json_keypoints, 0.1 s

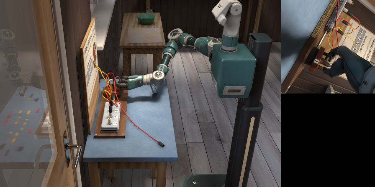R 587 -220 96, 81 -57 -16, 58 81 5, 28, tips 15 25 124, 24 68 125, 5 68 125, -10 41 62, -22 41 54. Base. Camera 488 1500 1001, -1 -87 -49, -100 1 0
{"arm": {"points": [490.1, -151.3, 115.6, 572.9, -239.2, 95.0, 601.1, -199.8, 97.4], "thumb": [14.9, 24.5, 124.4], "index": [23.6, 68.4, 125.3], "middle": [5.4, 67.5, 124.9], "ring": [-9.9, 40.7, 61.5], "little": [-22.2, 40.7, 54.1]}, "base": [0.0, 0.0, 0.000]}

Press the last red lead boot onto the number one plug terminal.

{"arm": {"points": [490.0, -151.1, 115.2, 573.0, -238.6, 94.6, 600.7, -199.8, 96.9], "thumb": [15.0, 25.0, 124.3], "index": [24.0, 68.9, 125.6], "middle": [5.9, 67.9, 124.8], "ring": [-9.9, 40.6, 64.5], "little": [-21.2, 38.8, 57.1]}, "base": [0.0, 0.1, 0.000]}
